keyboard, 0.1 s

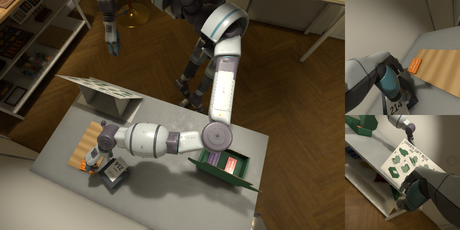R -392 867 808, -1 100 -9, -11 -9 -99, 28, tips 22 34 153, 30 82 155, 6 82 155. L -415 928 126, -3 99 -10, 82 8 57, 70, tips 22 -13 153, 30 -103 155, 6 -103 154. Base. Camera 1893, -4 93 38, 100 5 0

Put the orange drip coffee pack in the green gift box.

L> a14 f3 s2 q4 j1
